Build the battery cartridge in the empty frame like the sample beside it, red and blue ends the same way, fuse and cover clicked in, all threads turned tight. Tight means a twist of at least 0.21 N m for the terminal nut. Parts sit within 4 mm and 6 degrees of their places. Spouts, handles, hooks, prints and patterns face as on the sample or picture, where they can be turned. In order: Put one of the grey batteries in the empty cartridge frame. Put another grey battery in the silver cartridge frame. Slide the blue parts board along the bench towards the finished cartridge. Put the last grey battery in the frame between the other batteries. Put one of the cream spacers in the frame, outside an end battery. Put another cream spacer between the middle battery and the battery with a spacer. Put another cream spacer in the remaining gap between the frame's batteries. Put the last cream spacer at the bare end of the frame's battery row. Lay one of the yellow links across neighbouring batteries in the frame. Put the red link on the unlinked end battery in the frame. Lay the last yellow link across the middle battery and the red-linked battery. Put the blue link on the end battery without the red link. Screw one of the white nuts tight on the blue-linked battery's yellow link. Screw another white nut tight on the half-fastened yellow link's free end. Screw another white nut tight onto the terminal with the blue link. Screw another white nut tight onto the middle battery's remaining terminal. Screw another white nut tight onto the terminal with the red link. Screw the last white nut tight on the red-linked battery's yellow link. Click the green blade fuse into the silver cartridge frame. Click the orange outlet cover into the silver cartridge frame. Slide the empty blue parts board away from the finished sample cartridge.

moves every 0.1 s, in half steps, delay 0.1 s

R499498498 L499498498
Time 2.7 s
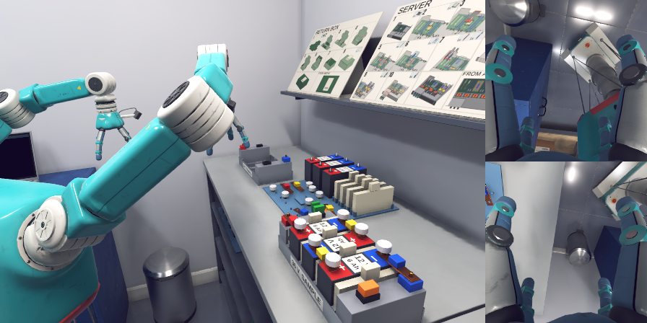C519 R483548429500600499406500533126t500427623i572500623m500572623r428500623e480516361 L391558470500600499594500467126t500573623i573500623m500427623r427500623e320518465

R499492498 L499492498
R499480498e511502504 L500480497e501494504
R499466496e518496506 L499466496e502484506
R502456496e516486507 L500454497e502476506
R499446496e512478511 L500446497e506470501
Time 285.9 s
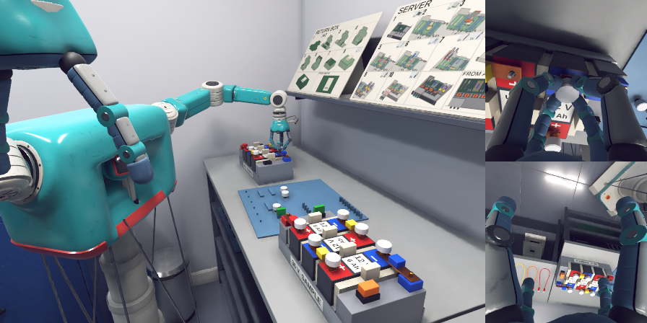C519 R462516302499600500528500596126t500427623i572500623m500572623r428500623e398496292 L538587547501600500592499461019t500516623i515500623m500484623r482500623e467524559

L493496495501612502500
L493496495500612500500
L493496495498612501500
L492496496500610503500
L493496498501610502500
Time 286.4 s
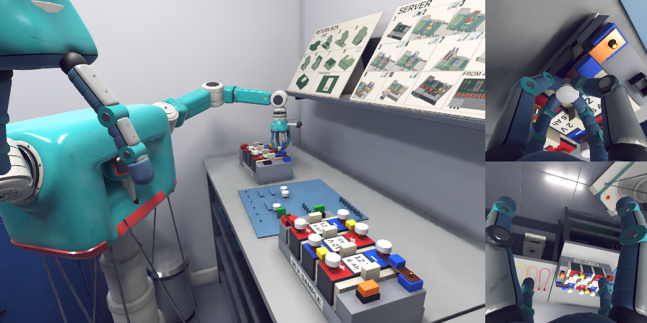C519 R462516302499600500528500596126t500427623i572500623m500572623r428500623e398496292 L538587547501600500514500401019t500516623i515500623m500484623r482500623e467525559

L493496498501612502500
L493496498501612502500e497494500
L494496499501612502500
L493496501500612500500
L494496502500612500500
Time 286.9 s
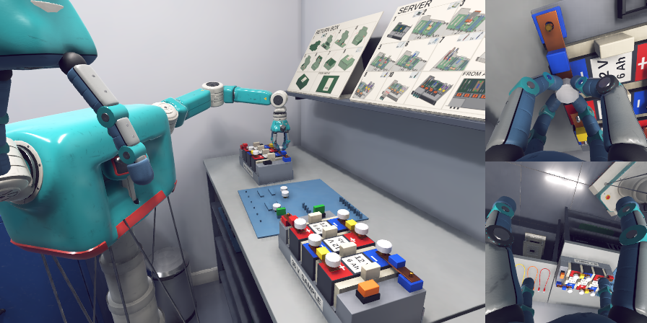C519 R462516301499600500528500596126t500427623i572500623m500572623r428500623e398496292 L538587546500600500423501436019t500516623i514500623m500483623r482500623e467525559

L494496502501612502500
L496496501501588502500
L497496503501546502500
L498496501500478500500
hold
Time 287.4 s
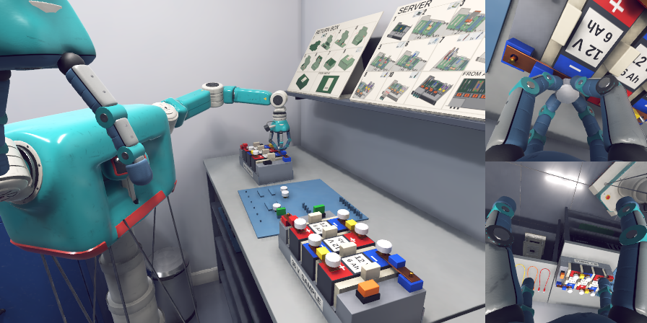C519 R461516301499600500528500596126t500427623i572500623m500572623r428500623e398496292 L537587546500600500400500498019t500515623i514500623m500483623r482500623e467526559

hold
hold
hold
L497496500499490498500
L497496500499482498500
L497498500500478500500
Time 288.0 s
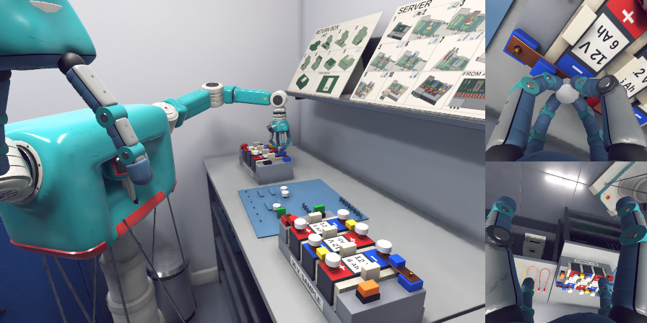C519 R461516301499600500528500596126t500427623i572500623m500572623r428500623e398496292 L537587546501600500402501481019t500516623i514500623m500483623r482500623e467526559

L497496500500500500500
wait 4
Lt500476484i468500475m499534475r534501476
Lt500488494i484500491m499517491r517500492
Lt500501500i500500501m500500501r500500501
L497496500500490500500t500502500i502500500m500499500r499500500
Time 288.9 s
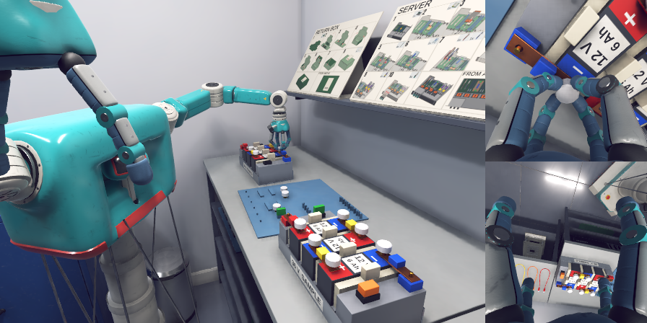C519 R461516301499600500528500596126t500427623i572500623m500572623r428500623e398496292 L537587546500600500402500480020t500516623i515500623m500483623r481500623e467526559

L498498501500450500500t500503500i503500500m500498500r498500500
L498498501499410498500t500503500i503500499m500497499r497500499
L498498501499388498500t500505500i506500499m500495499r496500499
L497498500497382500500i506500500
L499498498498382501500m500498499r499500500
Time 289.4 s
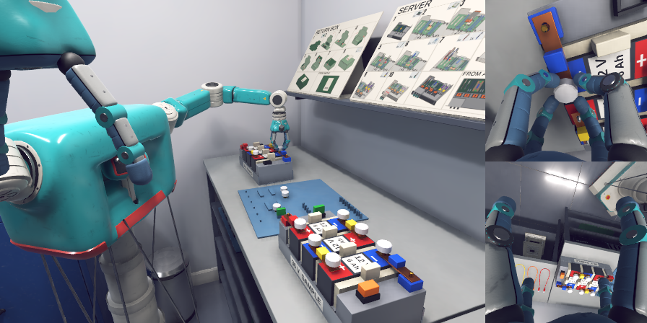C519 R461516301499600500528500596126t500427623i572500623m500572623r428500623e398496292 L537587546501600500435500424030t500521623i520500623m500478623r477500623e466526559

L500498500500390500500m500499500
L500498500500430500500
hold
hold
hold
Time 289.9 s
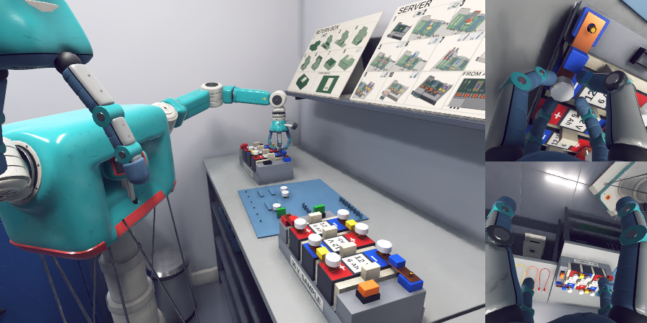C519 R461516301499600500528500596126t500427623i572500623m500572623r428500623e398496292 L536587546500600500493500400034t500524623i523500623m500476623r476500623e466526559

Lt500495500i495500500m500505500r505500500
hold
Lt500495500m500505500r505500500
Lt500493500i500500499m500501500r505500500
Lt500492499r505500500
Lt500492499i500500499r505500500
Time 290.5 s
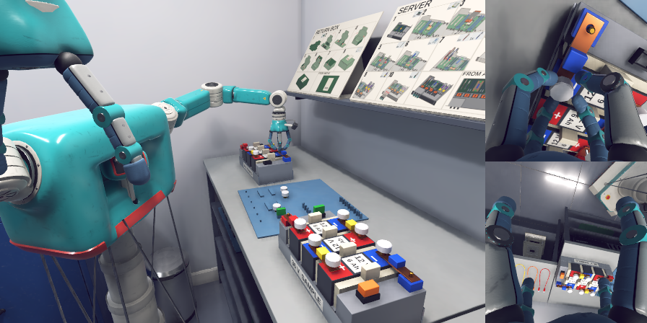C519 R461516301499600500528500596126t500427623i572500623m500572623r428500623e398496292 L537587546500600499493499400030t500522625i522500624m500478624r482500623e466526559

L505500503t500490498m500501499r506500500
Lt500490498r506500500
Lt500489498r506500500
Lt500488497r501500499
Lt500488497r500500499
